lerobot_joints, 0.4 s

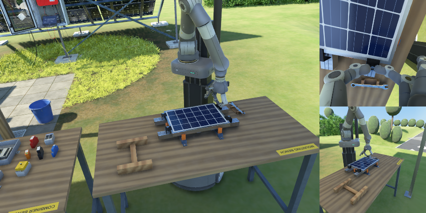R joints -28 34 41 143 -71 27 -115, 188 295 86, 0 0 -100, -58 -81 0, 8, tips 0 -18 157, 30 119 161, 0 14 159, -30 119 162. Torso joints 865. Base. Camera 1420 777 869, -67 -53 -51, -58 81 -9
{"j1.pos": -27.7, "j2.pos": 33.7, "j3.pos": 40.7, "j4.pos": 142.5, "j5.pos": -71.4, "j6.pos": 27.3, "j7.pos": -115.5, "grip.pos": 5, "thumb_x.pos": 0.0, "thumb_y.pos": -17.6, "thumb_z.pos": 157.2, "index_x.pos": 30.3, "index_y.pos": 119.2, "index_z.pos": 161.4, "middle_x.pos": 0.0, "middle_y.pos": 13.9, "middle_z.pos": 159.4, "ring_x.pos": -30.3, "ring_y.pos": 118.8, "ring_z.pos": 162.1, "t1.pos": 864.8, "forward.pos": 0.0, "left.pos": 0.0, "turn_left.pos": 0.0}

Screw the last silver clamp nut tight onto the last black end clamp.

{"j1.pos": -34.9, "j2.pos": 30.9, "j3.pos": 33.0, "j4.pos": 142.4, "j5.pos": -62.7, "j6.pos": 22.5, "j7.pos": -71.0, "grip.pos": 0, "thumb_x.pos": 0.0, "thumb_y.pos": -14.4, "thumb_z.pos": 155.5, "index_x.pos": 30.3, "index_y.pos": 106.6, "index_z.pos": 169.8, "middle_x.pos": 0.0, "middle_y.pos": 7.4, "middle_z.pos": 156.5, "ring_x.pos": -30.3, "ring_y.pos": 106.5, "ring_z.pos": 171.0, "t1.pos": 864.8, "forward.pos": -0.1, "left.pos": 0.0, "turn_left.pos": 0.0}
